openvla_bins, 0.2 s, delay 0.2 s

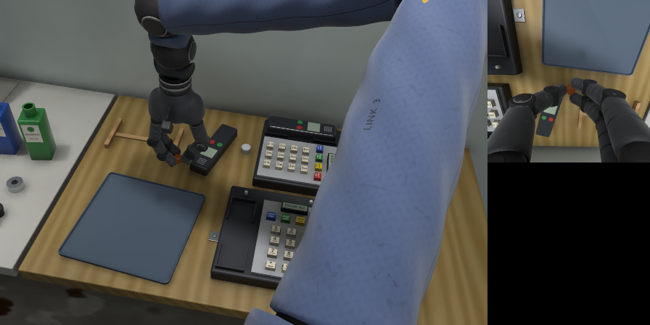R -138 -18 1020, -6 70 71, -98 -18 10, 4, tips 0 -15 177, 15 12 178, -15 12 178. Base. Camera 806, 6 -70 -71

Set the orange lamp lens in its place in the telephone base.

166 138 122 127 141 142 0 128 128 128 128 128 128 128 128 128 128 128 128
